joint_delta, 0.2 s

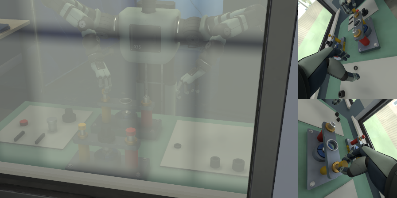R joints 136 37 50 127 34 5 -43, 452 -85 165, 2 1 -100, 77 64 2, 18, tips 14 22 105, 20 51 105, 5 53 105, -8 36 47. L joints 146 64 37 117 41 -21 -87, 452 247 172, 0 0 -100, -59 81 0, 56, tips 12 -5 105, 20 -73 105, 5 -73 105, -9 -34 55. Torso joints 736. Base. Camera 1944 450 844, -88 -21 -42, -23 97 -1

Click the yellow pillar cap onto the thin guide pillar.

R504501501503501499502485t500526491i498487495m499488494r500500500 L502502500502501501500501t500501500i500500500m500500500r500500500 B500500500
